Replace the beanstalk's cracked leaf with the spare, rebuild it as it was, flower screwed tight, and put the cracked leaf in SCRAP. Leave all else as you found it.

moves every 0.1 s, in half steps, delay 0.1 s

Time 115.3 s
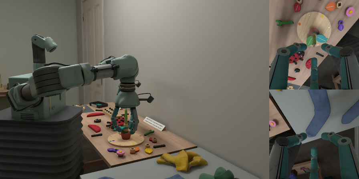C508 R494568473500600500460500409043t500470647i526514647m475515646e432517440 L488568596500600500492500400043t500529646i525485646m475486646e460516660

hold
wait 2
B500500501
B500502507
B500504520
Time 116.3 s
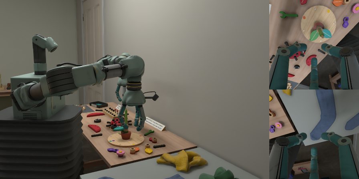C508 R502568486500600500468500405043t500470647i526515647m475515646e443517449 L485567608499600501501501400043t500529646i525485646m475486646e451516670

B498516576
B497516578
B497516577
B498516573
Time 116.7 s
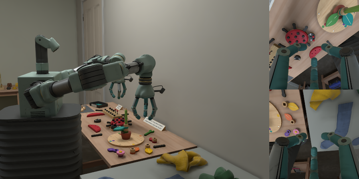C508 R514568522499600500488500401043t500470647i526514647m475515646e464517473 L472568638499600500522500402043t500529646i525485646m475486646e426516691

B498514566
B498512555
B499509543
B500506528
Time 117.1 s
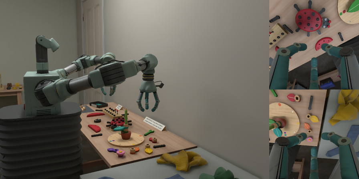C508 R518568556500600500507500400043t500470647i526514647m475515646e478517498 L455568662499600500540500408043t500529646i525485646m475486646e400516705

B500503513
hold
hold
hold
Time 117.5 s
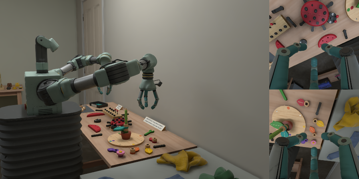C508 R518568565500600500512500401043t500470647i526514647m475515646e481517505 L449568668499600500545500411043t500529646i525485646m475486646e392516708

hold
hold
R498522500t500501500i499500500
R500552500
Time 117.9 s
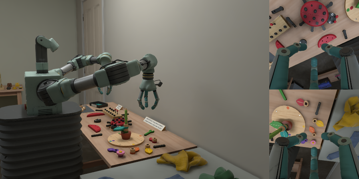C508 R518568565500600500512500401043t500470647i526514647m475515646e481517505 L450568667499600500545500410043t500529646i525485646m475486646e393516708

R500592498
R502620496
R502638496
R500646498
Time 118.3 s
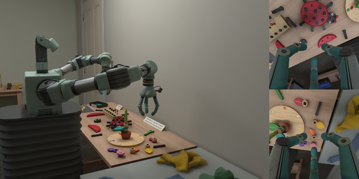C508 R519582565500600500512500401042t500471647i525514647m475515646e484526504 L450567667499600500545500410043t500529646i525485646m475486646e393516708

R500648498
R498646498
R498630498
R498606500
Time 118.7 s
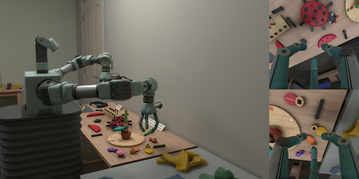C508 R520602564499600500512500401042t500471647i525514647m475515646e485536503 L450568667499600500545500410043t500529646i525485646m475486646e393516708

R498568500
hold
hold
hold
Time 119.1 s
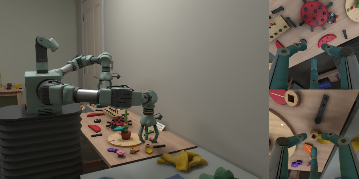C508 R520616564499600500512500401042t500471647i525514647m475515646e486544504 L450568667499600500545500410043t500529646i525485646m475486646e393516708

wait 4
R498496498
hold
hold
hold
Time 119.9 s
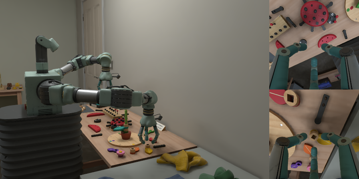C508 R520616564500600500512500401042t500471647i525514647m475515646e485544504 L450568667499600500545500410043t500529646i525485646m475486646e393516708

hold
R498516502500502500500
R498532502
R496546502
R498546502500502500500
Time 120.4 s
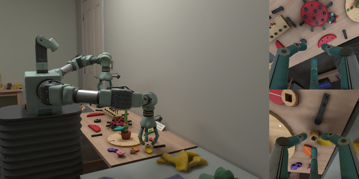C508 R520620564499600500511500401042t500471647i525514647m475515646e486546504 L449568667499600500545500410043t500529646i525485646m475486646e393516708

R498538502
R498526500
hold
hold
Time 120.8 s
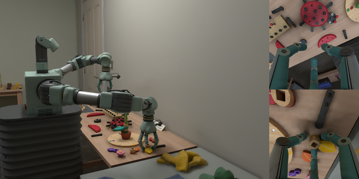C508 R520625565499600500511500401042t500471647i525514647m475515646e486549505 L450568667499600500545500410043t500529646i525485646m475486646e393516708

R496502500
Rt500505500i496498500m503498501
Rt500506500i491495500m509495501
Ri494496500m509495500
Rt500506500i495497500m505497500
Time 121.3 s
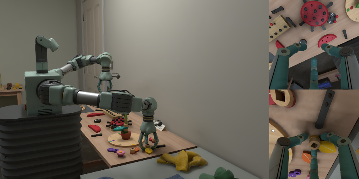C508 R520625565500600500511500401036t500474647i522513647m477513647e486549505 L449567667499600500545500410043t500529646i525485646m475486646e393516708

Rt500505498i495497498m505497498
Rt500511495i487492493m513493493
Rt500515493i482489490m518489490
Rt500513494
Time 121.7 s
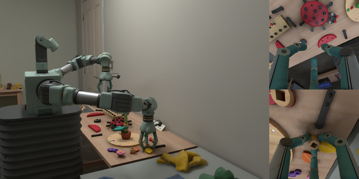C508 R519626565499600500511500401025t500480646i518510646m483510646e486549505 L450568667499600500545500410043t500529646i525485646m475486646e393516708

Rt500514494i482489490m518489490
Ri481489490
Rm519490490
hold
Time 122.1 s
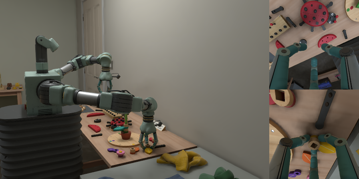C508 R519626565499600500511500401024t500480646i517510646m483509646e486549505 L449568667499600500545500410043t500529646i525485646m475486646e393516708

Rm519491490
R498496498
R496474498500498500500
R496448500500496500500
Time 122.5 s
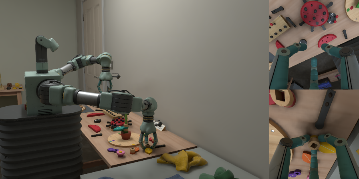C508 R519625565499600500511500401024t500480646i517510646m483510646e486549505 L450568667499600500545500410043t500529646i525485646m475486646e393516708

R491410507500490500500
R484382514500486500500
R473366525500482500500
R462362534500482500500t500513494i482490490m517491490
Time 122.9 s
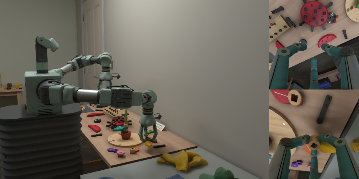C508 R518613566500600500516500401024t500480646i517510646m483510646e486543504 L450567667499600500545500410043t500529646i525485646m475486646e393516708

R451366545500482500500
R444372554498482500500
R435378563498482500500
R428386568498480500500
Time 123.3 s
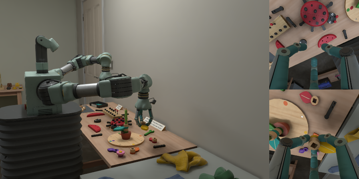C508 R511593573500600500525500403024t500480646i517510646m483510646e485532506 L450567667499600500545500410043t500529646i525485646m475486646e393516708

R423394574500480500500
R417404579500480500500
R412418585500480500500
R412436585500482502500
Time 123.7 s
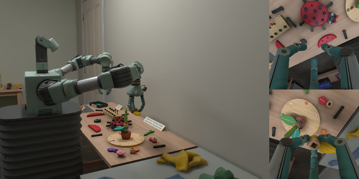C508 R500577584500600500536500407024t500480646i517510646m483510645e485521514 L449568667499600500545500410043t500529646i525485646m475486646e393516708

R426466570500482502500
R444492552500484502500
R467506528500488500500
hold
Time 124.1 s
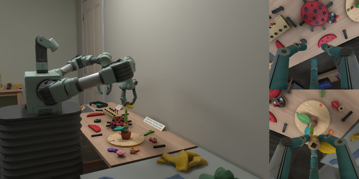C508 R488572596500600499545499411024t500480646i517510646m483510645e485516526 L449568668499600500545500410043t500529646i525485646m475486646e393516708

R494502503
hold
hold
hold
R498504498502498500500
